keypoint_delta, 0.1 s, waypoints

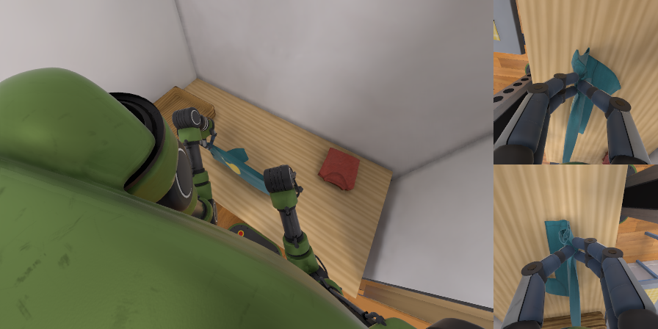R 125 682 228, -3 100 -6, -55 -7 -83, 0, tips 0 -10 145, 12 3 146, -12 3 146. L -181 680 454, -5 100 -6, 55 8 83, 0, tips 0 11 145, 12 -4 146, -12 -4 146. Base. Camera 857, 0 89 45, 100 0 0

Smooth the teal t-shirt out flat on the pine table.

R502503503498500498498500498t500522488i500483491m500482490 L502503503498500499498500499t500478488i500519490m500517491 B500500500
